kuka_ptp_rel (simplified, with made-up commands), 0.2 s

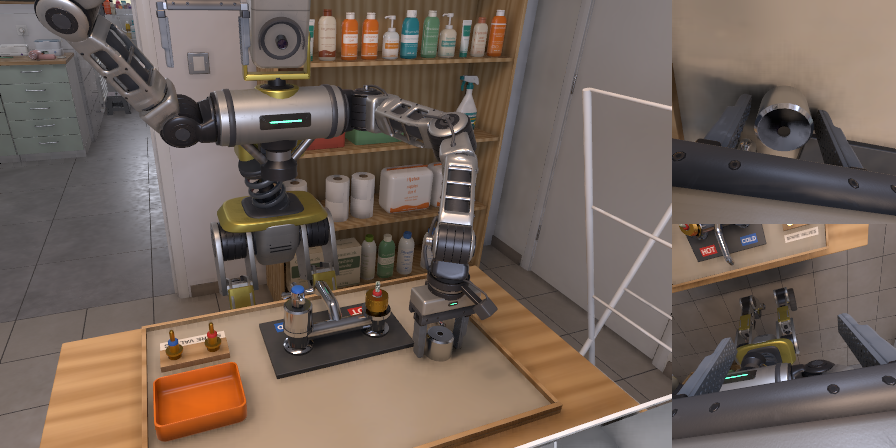R joints 159 37 -108 90 -34 115 -123, 292 -178 1328, 0 0 -100, 0 -100 0, 110. L joints 92 15 -119 54 -70 69 -147, 577 149 864, 0 0 -100, -2 -100 0, 68. Torso joints 414. Base. Camera 1138 -274 1437, -84 33 -44, 35 94 2

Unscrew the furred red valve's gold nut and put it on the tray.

L: PTP_REL {A1 1.66, A2 0.59, A3 0.45, A4 1.22, A5 0.22, A6 1.31, A7 0.43}
